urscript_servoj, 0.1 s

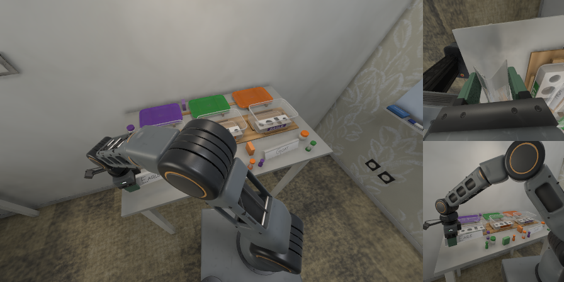R joints -65 32 92 0 55 135, 270 451 84, 0 1 -100, 94 34 1, 53. Torso joints 479. Base. Head -2 52. Camera 15 164 642, 61 -2 -79, -3 -100 0
servoj([-1.1333, 0.5592, 1.6095, 0.0040, 0.9625, 2.3551])
rq_move(110)
set_torso([0.479])
set_base([0.000, 0.000, 0.0000])
set_head([-0.0348, 0.9097])

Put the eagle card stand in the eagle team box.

servoj([-1.0428, 0.4570, 1.7019, 0.0094, 0.9654, 2.2702])
rq_move(123)
set_base([0.000, 0.000, -0.0001])
set_head([-0.0368, 0.9100])
